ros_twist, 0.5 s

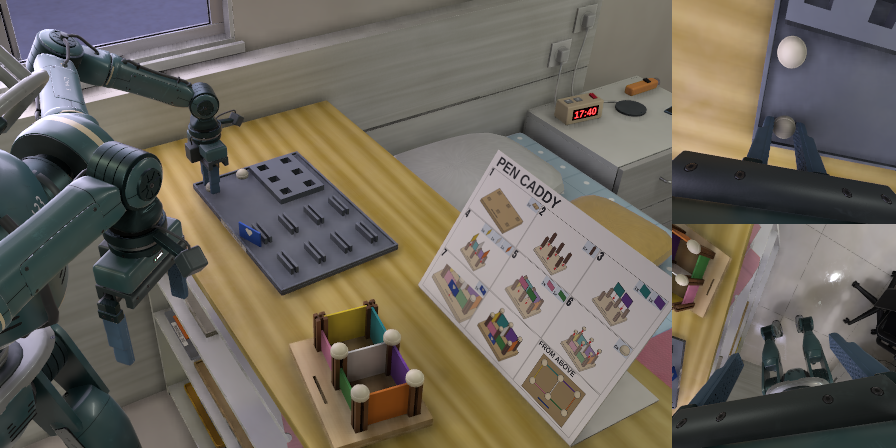R 352 -27 332, 0 0 -100, 0 -100 0, 110. L 24 646 22, 0 0 -100, 81 -59 0, 26. Base. Camera 799 -563 980, -29 74 -60, 93 37 1

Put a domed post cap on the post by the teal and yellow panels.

right_twist: {linear: {x: 0.000, y: 0.000, z: 0.000}, angular: {x: 0.00, y: 0.00, z: 0.00}}
right_gripper: {position: 0.110}
left_twist: {linear: {x: 0.046, y: -0.029, z: 0.072}, angular: {x: 0.00, y: 0.00, z: -0.02}}
left_gripper: {position: 0.000}
cmd_vel: {linear: {x: 0.000, y: 0.000}, angular: {z: 0.000}}
